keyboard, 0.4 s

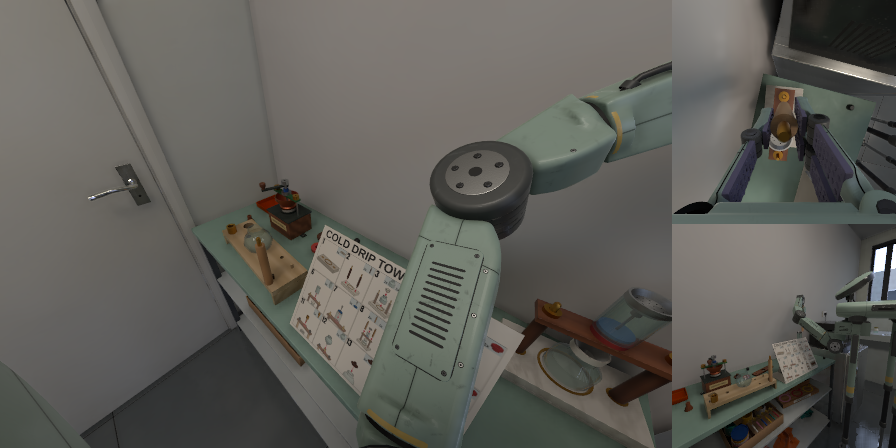R 538 175 178, 24 96 -14, -49 0 -87, 23. Base. Camera 1347, 0 57 82, 100 0 0

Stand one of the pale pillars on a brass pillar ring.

> d15 f51 s9 e1 j1 x12
